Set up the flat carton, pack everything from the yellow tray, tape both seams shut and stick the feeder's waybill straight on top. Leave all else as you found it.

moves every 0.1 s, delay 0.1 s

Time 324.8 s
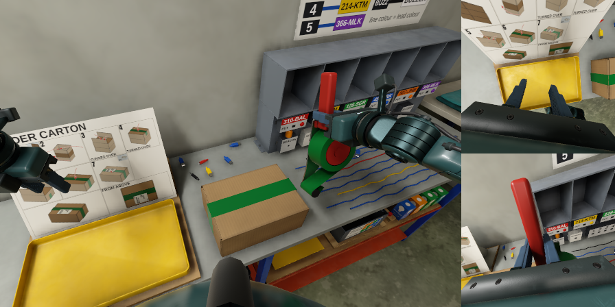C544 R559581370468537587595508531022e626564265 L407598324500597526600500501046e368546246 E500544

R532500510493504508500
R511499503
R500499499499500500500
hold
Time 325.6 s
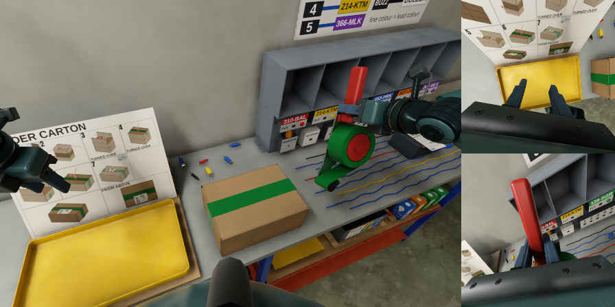C544 R574581375468543585594523524022e629557263 L407598324500597526600500500046e368546246 E500544

hold
R511508492493509506500
R521519484487519511500
R526524480485523512500
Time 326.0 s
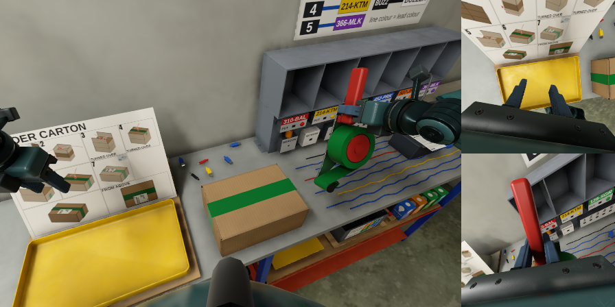C544 R576583373472546584594530514022e630558261 L407598324500597526600500500046e368546246 E500544

R526523480485523512500
R526523480484523512500
R525524480484524512500
R524524479484524513500
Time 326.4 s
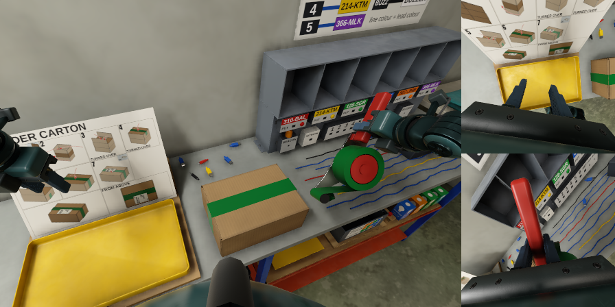C544 R586593366488559580588544480022e631557257 L407598324500597526600500500046e368546246 E500544

R524524478484523513500
R525524478484523513500
R524524478484523512500
R523523478484523512500
